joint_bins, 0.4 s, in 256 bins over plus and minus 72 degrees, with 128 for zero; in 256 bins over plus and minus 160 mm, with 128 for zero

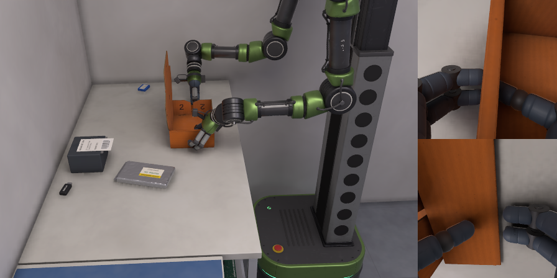R joints 9 6 84 54 -97 85, 497 -163 5, 0 24 -97, 1 -97 -24, 27, tips 0 -21 128, 12 23 130, -12 22 130. L joints -1 -14 102 47 -57 61, 515 150 18, 66 3 -75, 2 -100 -2, 4, tips 0 11 128, 12 -10 129, -12 -10 129. Torso joints 688. Base. Camera 474 1487 892, -2 -84 -54, -100 3 -2

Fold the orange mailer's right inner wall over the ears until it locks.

140 129 119 157 123 117 66 128 126 129 128 128 128 128 128 128 128 128 128 128 128 128 0 128 128 128 128 128 128 128 128 128 128 128 128 128
